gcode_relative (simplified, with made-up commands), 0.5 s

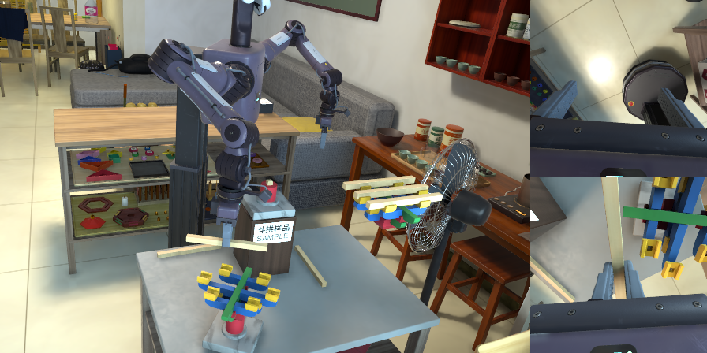R 174 -649 215, 0 0 -100, 8 -100 0, 14. L 398 331 177, 0 0 -100, 0 -100 0, 110. Base. Camera 349 -1644 854, -9 91 -41, 98 14 10

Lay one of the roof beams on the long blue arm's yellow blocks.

T1 G91 G1 X48.1 Y-90.5 Z-11.4 A-0.2 B0.2 C-10.2 S0.0
T2 G91 G1 X-0.1 Y-0.4 Z0.2
